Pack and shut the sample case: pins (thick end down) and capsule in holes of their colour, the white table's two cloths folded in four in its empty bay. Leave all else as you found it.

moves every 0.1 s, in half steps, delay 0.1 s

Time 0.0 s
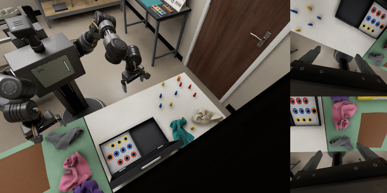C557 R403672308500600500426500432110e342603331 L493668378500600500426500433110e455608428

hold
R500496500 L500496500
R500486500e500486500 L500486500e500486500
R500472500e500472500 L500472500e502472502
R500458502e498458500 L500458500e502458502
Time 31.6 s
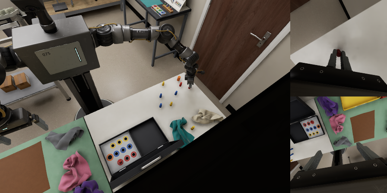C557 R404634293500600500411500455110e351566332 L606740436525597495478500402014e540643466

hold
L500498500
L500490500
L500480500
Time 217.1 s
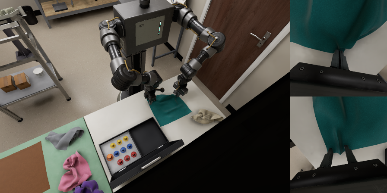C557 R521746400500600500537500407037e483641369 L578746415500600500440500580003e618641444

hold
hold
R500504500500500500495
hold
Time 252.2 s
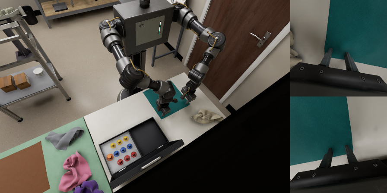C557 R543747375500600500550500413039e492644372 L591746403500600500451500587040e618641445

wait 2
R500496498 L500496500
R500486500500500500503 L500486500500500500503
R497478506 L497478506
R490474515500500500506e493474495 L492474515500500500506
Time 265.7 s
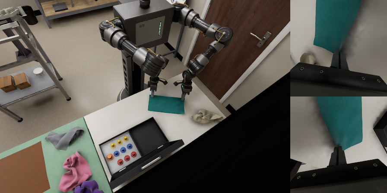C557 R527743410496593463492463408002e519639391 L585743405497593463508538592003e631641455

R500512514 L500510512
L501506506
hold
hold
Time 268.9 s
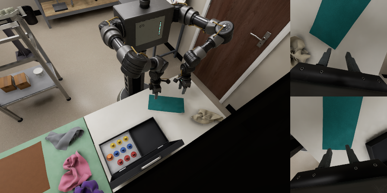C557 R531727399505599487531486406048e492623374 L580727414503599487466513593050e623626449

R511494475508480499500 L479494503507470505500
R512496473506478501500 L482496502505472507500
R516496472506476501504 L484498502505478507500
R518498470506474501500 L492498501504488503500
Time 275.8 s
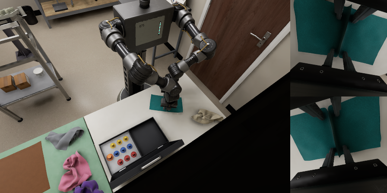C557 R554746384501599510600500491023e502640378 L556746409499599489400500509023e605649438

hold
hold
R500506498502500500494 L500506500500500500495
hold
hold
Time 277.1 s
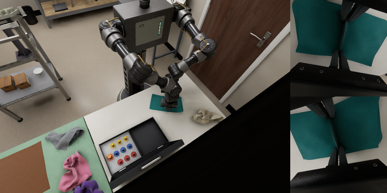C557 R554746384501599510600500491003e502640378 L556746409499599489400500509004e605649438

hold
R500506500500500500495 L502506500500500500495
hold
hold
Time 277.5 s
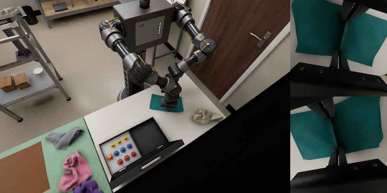C557 R554746384501600510600500491005e502640378 L556746409499599489400500509005e606649438

hold
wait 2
R500500498 L500500500
R500492498 L500492500
R500484498 L500484500
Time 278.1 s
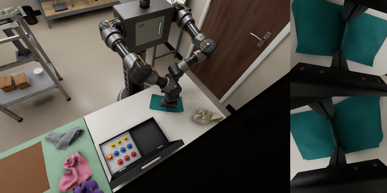C557 R554746384501599510600500491002e502640378 L556746409499599489400500509002e606648438

R500478500 L502478502e500478498
R498476502 L499474504
R498476500 L500476502
R500478498 L500480500
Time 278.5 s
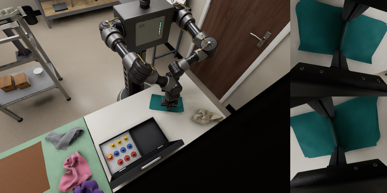C557 R553742384501599510600500491002e501637377 L556742409499599489400500509002e606644438

R500484498 L500484500
R500492498 L500490502
hold
hold
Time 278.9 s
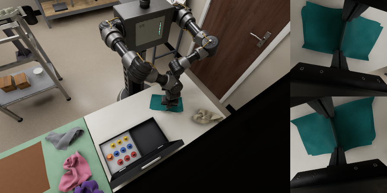C557 R554739384501599511600500491002e501635377 L556739409499599489400500509002e606643438

hold
R498500500 L502502502500502500500
R498502502500504500500 L501502504500504500500
R495504505500508500500 L501504506500506500500
R493506507500510500500 L501506506502510500500
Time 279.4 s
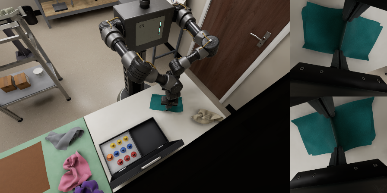C557 R553739384501599511599500489002e500635377 L556739409499599489401500511002e607643438

R490506511500514500500 L503506508502512500500
R490508513500516500500 L503506508500514500500
R490508515500516500500 L505508511500514500500
R490508515500516500500 L505508511500514500500
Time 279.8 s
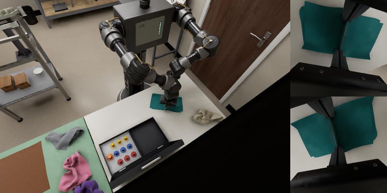C557 R552741386502599510598500480002e498637375 L556740411498599490402500519002e608643439

R490508515500518500500 L505508509500514500500
R490508513500516500500 L503508508500516498500
R490508513500514502500 L503508508500518498500
R492506511500512502500 L503506510500518500500
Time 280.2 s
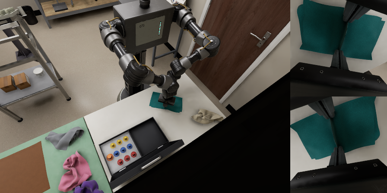C557 R550742389504599510595500469002e496639374 L557742413497599490404500529002e609644439

R495504509500512500500 L505504511500516500500
R495502509500510500500 L505504511500516500500
R495502507500510500500 L505504509500516500500e506496503
R495502507500510500500 L505504509500518500500e506494503
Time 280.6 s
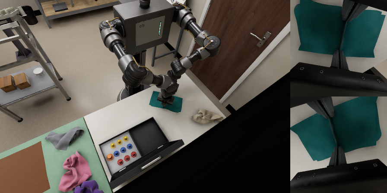C557 R548743391504599510592500462002e495640374 L558743414496599490408500540002e611644440

R493502505500508500500 L505502509500518500500
R493502507500508500500 L503502510500518500500
R493502507500510500500 L503502510502514500500
R493502509500514500500 L503502508502512500500
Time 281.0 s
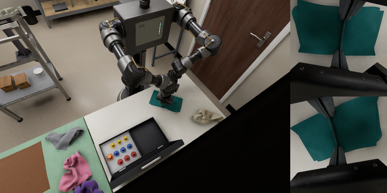C557 R548743393505599510590500456002e494641373 L559743416495599490414500551002e612644441

R490502511500516502500e496498499 L503502506502508500500
R488502513498516502500 L503502506500506500500
R490502515498516502500 L501502504500506498500
R489504519500518500500 L501502504500506498500
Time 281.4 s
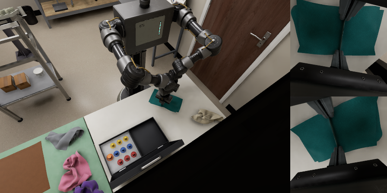C557 R546744396505599509584500446002e493641373 L559744417494599491417500556002e613643441

R490502517500518500500 L502500502500506500500
R490502517500518500500 L502500502500506500500
R492500517500516500500 L501500504500506500500
R492500517500516500500 L501500504500506500500
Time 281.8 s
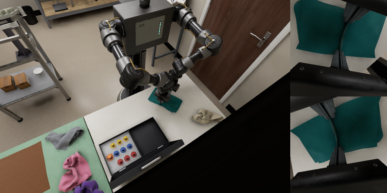C557 R544744399507599508577500436002e491643372 L559744417494599491420500559002e613643441

R492502513500514500500 L501500504500508500500
R494502511502512500500 L501500506500512500500
R495502509502510500500 L501500508500516500500
R495500509500508500500 L503502510500518500500
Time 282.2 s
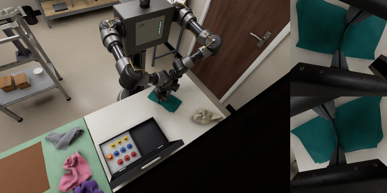C557 R542744401507599508571500430002e490644372 L560744419493599492424500565002e614643442

R495500509500508500500 L503502510500518500500
R497500510500508500500 L503502510500516500500
R494502511500508500500 L500500512502516500500
R494502511500508500500 L500500514502516500500
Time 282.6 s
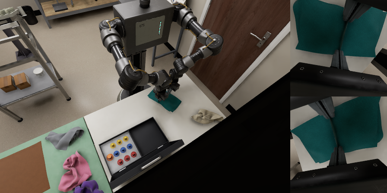C557 R542744404508599507568500426002e490645372 L560744421492599493432500574002e615643442

R494502513500510502500 L500500514500516500500
R492500517500512502500 L502502512500514500500
R491500523500512500500 L503502510500510500500
R491500525500514500500 L503502510502508500500
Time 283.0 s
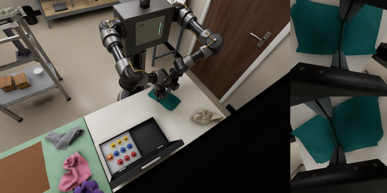C557 R540744407508599507562500421002e490646372 L560744423491599493440500580002e616643443

R491502525500514500500 L501500510500506498500
R491502525500514500500e511502506 L499500508500506498500
R491502523500512500500 L499500510500508500500e496492497
R493500519500512500500 L500502512500512500500e500496500
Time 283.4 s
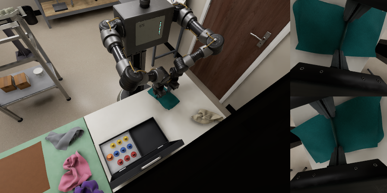C557 R539744412509599506554500416002e492647373 L560745425491599494444500583002e616643443

R496502516500508502500 L500502512500512500500e500496500
R496506512500506502500 L498506512500512500500e500502500
R497512508500504500500 L499510508e500506500
R499512504 L499512504502504500500e498510500
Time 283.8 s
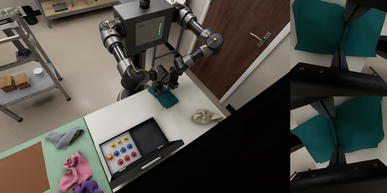C557 R538745414509599505550500414002e493648373 L560745427491599494450500587002e616643443

R500510500 Le498508500
L500504500
hold
hold
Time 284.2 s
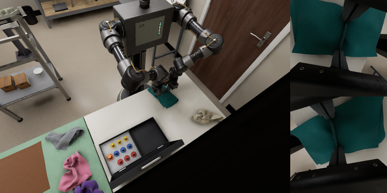C557 R538746414509599505550499413002e493648373 L559746427491599495450500587002e616643443

R498502500 L502498500
R498496500 L500494500
R500494500502502500500 L500492500500504500500
R500494502 L500492502500506500500
R497496504500502500500 L499494504500506500500
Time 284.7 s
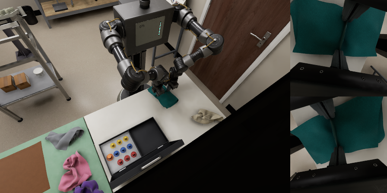C557 R538745415509599506549500413002e493648373 L559745427490599495452500588002e616642443

R497496504500502500500 L499496504500506500500
R500498502 L499498504500508500500
R500500502500504500500 L500500502500508500500
R499500504 L500500502500506498500
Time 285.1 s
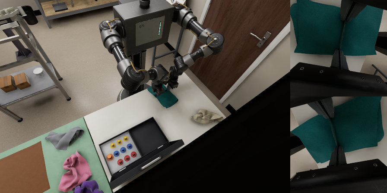C557 R538744415509599505548500412002e493648373 L559744428490599496456500590002e616642443

R497500508500506500500 L500500502500504498500
R495500509500508500500 L498500502500504500500
R495500509500508500500 L498500502
R497500510500508500500
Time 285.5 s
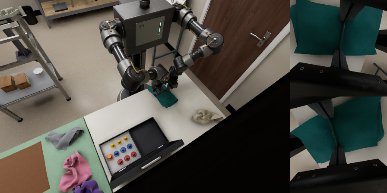C557 R537744417510599505544500410002e493648373 L559745428490599496458500591002e616642443

R497500510500508502500 L500500502500502500500
R495500509500508502500
R495500509500508500500
R494500511500510500500
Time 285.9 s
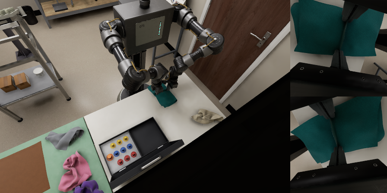C557 R536744418509599504540500408002e494649374 L559745428490599496459500591002e616642443

R496500512500510500500 L500500500500502500500
R497500508 L500500502500504500500
R497500506500504500500 L500500502500506500500
R497500504500504500500 L499500504500508500500
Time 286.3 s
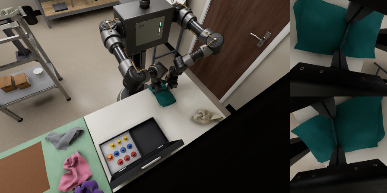C557 R535744420510599504535500406002e495649374 L559745428490599496461500592002e616642443

R497502504 L497502504500510500500
R497504504498502500500 L497504504498508500500
R497506504498502500500 L497506504498508500500
R500508502498502500500 L499508504496506497500
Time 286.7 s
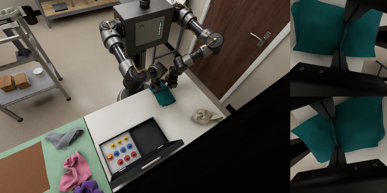C557 R535745421510599503533499406002e496650375 L559745429490599496466501594002e616642443

R500510500496502499500 L500510502496502497500
L500508500
hold
hold
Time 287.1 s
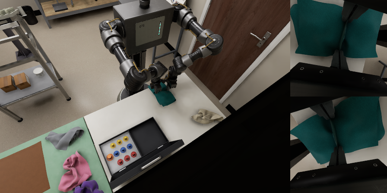C557 R535746421510599500532497405002e497650376 L558746429491599494467503594002e615643443

hold
hold
R498504500500500500511 L502504500500500500511
hold
hold
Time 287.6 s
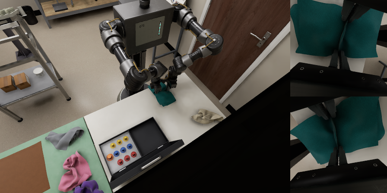C557 R535746421510599500533497405013e497650376 L559746429491599494467503594013e615643443

R500504500
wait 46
R500504498502500500507 L500504500500500500507
hold
hold
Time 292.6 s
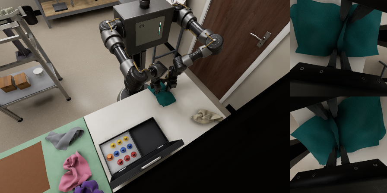C557 R535746421510599501532498405019e496651375 L559746429491599494467503594014e615643443

hold
hold
hold
R500504500500500500507 L502504500500500500507
hold
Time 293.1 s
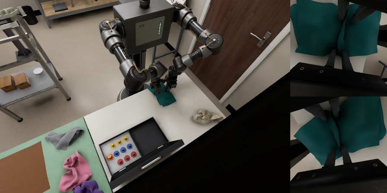C557 R535746421510599501532498405026e496651375 L558746429491599494467503594026e615643443

hold
hold
R500504498500500500507 L502504500500500500508
hold
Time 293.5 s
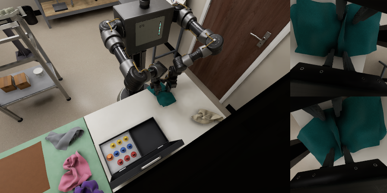C557 R535746421511599501532497405034e496651375 L558746429491599494467503594034e616643443

hold
R498504498
R498504498500500500507 L502504500500500498507
hold
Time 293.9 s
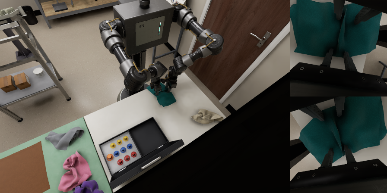C557 R535746421511599501532497405041e496651375 L559746429491599494467503594041e615643443

hold
hold
R500504498500502500507 L502504502500500500507
hold
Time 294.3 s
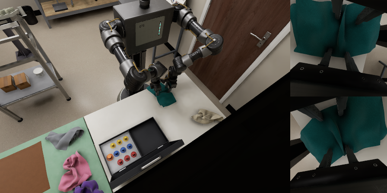C557 R535746421511599501532497405047e496651375 L559746429491599494467503594048e615643443

hold
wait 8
R500502500498500500500
R500502500496500499500
R500502500496500499500
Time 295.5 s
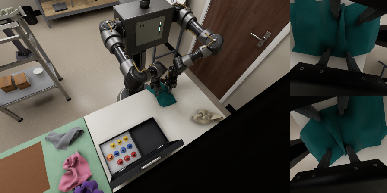C557 R535746421511599499532495405047e497651376 L559746429491599494467502594048e615643443

R500502500496500499500 L500504500
R500502500494500497500
hold
R500502500494502497500
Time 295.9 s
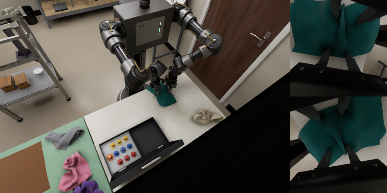C557 R535746421512599497532493405047e498650376 L559746429491599494467502594048e615643443

hold
R500502500494500499500
R500502500494500499500
R500502500494500497500
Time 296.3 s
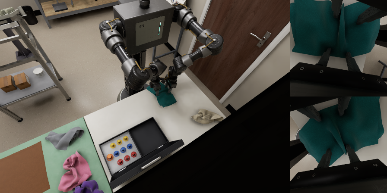C557 R535745421513599493531489406047e500650378 L559746429491599494467502594048e615643443

R500502500494502497500
R500502500494502497503
R500502500496502499503
R500502502496500499504
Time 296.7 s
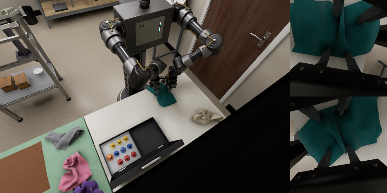C557 R535745421514598490530486406049e502650379 L559746429491599494467502594048e615643443

R500502502494502499500
R498502502494502497504
R497502504496504497500
R497504504498504500505
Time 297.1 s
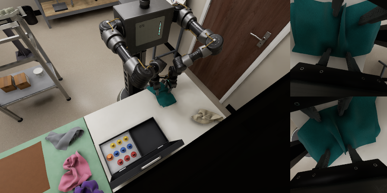C557 R535745422515598487528483405059e504650380 L559746429491599494467502594048e615643443

R497504506498506500500
R497504506500506500505
R497504508500506500500
R497504508498506500504
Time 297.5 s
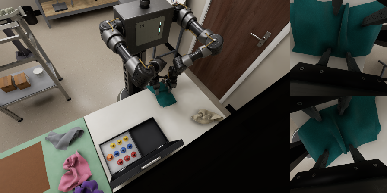C557 R534744423514598487524483404068e505650381 L559746429491599494467502594048e615643443

R497504510498504500500
R499504510500504500504
R499504508500506500500e517492512
R499504508e522484515
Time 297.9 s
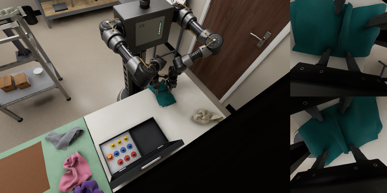C557 R533744425514598486522484404072e508649382 L559746429491599495467502594048e615643443

hold
R500504502498502500500
hold
hold
